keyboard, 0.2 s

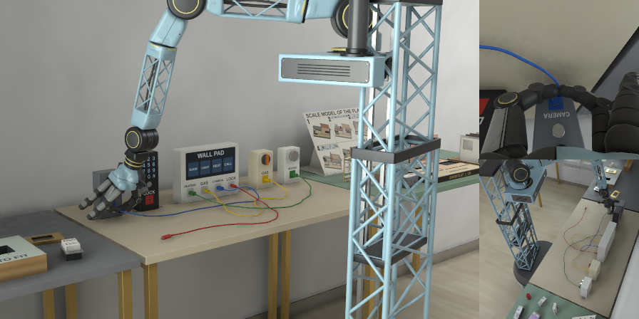R -406 604 2132, -34 92 18, -72 -13 -68, 0, tips 0 -13 158, 30 119 162, 0 8 161, -30 118 163. Base. Camera 638, 0 20 98, 100 -1 0

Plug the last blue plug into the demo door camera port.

> a3 r1 w4
